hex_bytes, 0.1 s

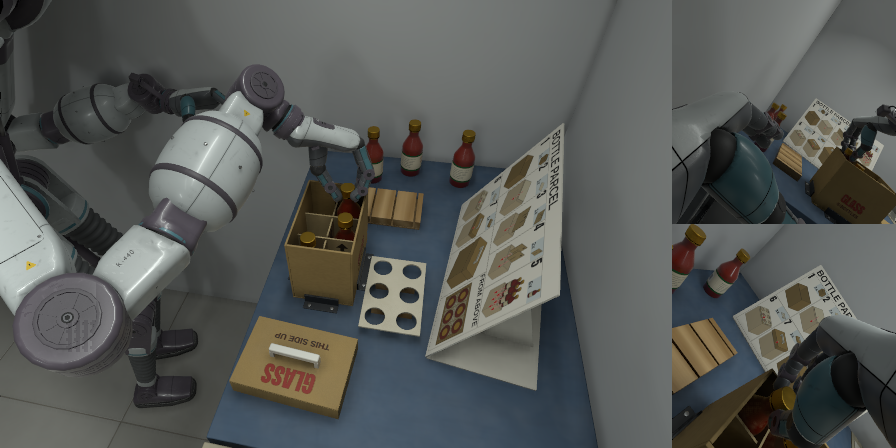R 2 600 674, 20 94 -27, 98 -17 12, 17, tips 22 37 153, 31 78 154, 6 70 154. L -312 632 946, 47 28 -84, -88 24 -41, 119, tips 21 13 152, 30 -130 154, 6 -130 154. Camera 776, -2 72 70, 100 3 0

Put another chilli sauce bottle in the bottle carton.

80B7F9824800800800FAE800800800800800800800800800800800800800800800000800800800800800800800800800
